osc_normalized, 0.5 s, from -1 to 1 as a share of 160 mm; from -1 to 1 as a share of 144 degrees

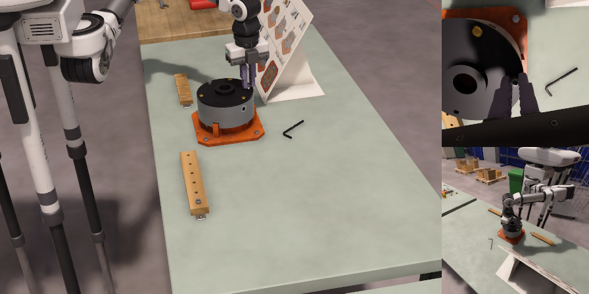R 653 120 131, 0 1 -100, 93 36 0, 11. Base. Camera 661 -1490 976, -5 83 -55, 100 2 -6

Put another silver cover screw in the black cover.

[-0.001, 0.003, 0.003, -0.002, 0.001, -0.384, 1.00, 0.000, 0.000, 0.000]
